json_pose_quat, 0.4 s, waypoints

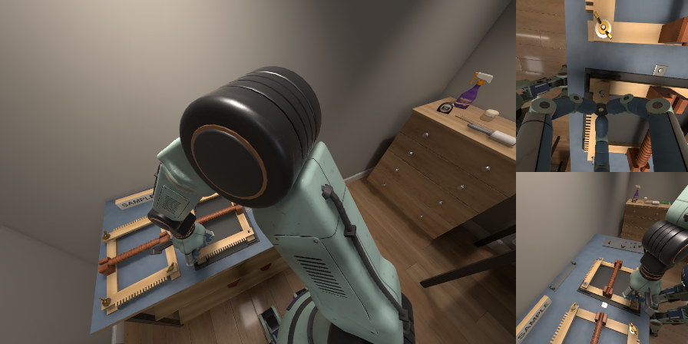R 328 269 82, 0 0 -100, 92 -40 0, 16, tips 0 -17 132, 13 7 133, -14 7 133. Base. Camera 44 178 710, 61 -28 -74, -42 -91 0
{"arm": {"position": [0.328, 0.269, 0.082], "rotation": [0.002, 0.836, 0.549, 0.000], "gripper": 0.016, "thumb": [0.000, -0.017, 0.132], "index": [0.013, 0.007, 0.133], "middle": [-0.014, 0.007, 0.133]}, "base": [0.000, 0.000, 0.000]}

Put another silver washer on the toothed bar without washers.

{"arm": {"position": [0.328, 0.275, 0.075], "gripper": 0.001, "thumb": [0.000, -0.014, 0.130], "index": [0.008, 0.005, 0.129], "middle": [-0.008, 0.005, 0.129]}}
